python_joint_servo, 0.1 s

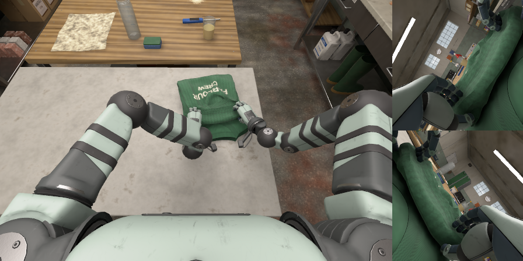R joints 89 31 15 98 -55 42 -91, 546 -183 67, 53 10 -84, 76 39 52, 33, tips 12 16 104, 17 62 105, 4 62 105, -10 63 102. L joints 80 -6 51 89 73 77 14, 518 2 70, 54 9 -84, -84 12 -53, 34, tips 12 -16 104, 18 -63 105, 3 -63 105, -10 -62 102. Torso joints 829. Base. Head 0 62. Camera 119 -2 722, 47 0 -88, 0 -100 0
right.servo_j([1.554, 0.546, 0.266, 1.708, -0.958, 0.725, -1.592])
right.gripper.move(0.033)
right.move_thumb(0.012, 0.016, 0.104)
right.move_index(0.017, 0.062, 0.105)
right.move_middle(0.004, 0.062, 0.105)
right.move_ring(-0.010, 0.063, 0.102)
left.servo_j([1.403, -0.104, 0.899, 1.546, 1.283, 1.351, 0.237])
left.gripper.move(0.034)
left.move_thumb(0.012, -0.016, 0.104)
left.move_index(0.018, -0.063, 0.105)
left.move_middle(0.003, -0.063, 0.105)
left.move_ring(-0.010, -0.062, 0.102)
torso.move(0.829)
base.move(0.000, 0.000, 0.000)
head.move(-0.002, 1.082)

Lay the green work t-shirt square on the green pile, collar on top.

right.servo_j([1.566, 0.549, 0.264, 1.720, -0.942, 0.724, -1.581])
right.move_middle(0.004, 0.063, 0.105)
right.move_ring(-0.010, 0.063, 0.101)
left.servo_j([1.396, -0.098, 0.912, 1.550, 1.301, 1.361, 0.242])
left.move_thumb(0.012, -0.017, 0.104)
left.move_index(0.018, -0.062, 0.105)
head.move(-0.002, 1.080)
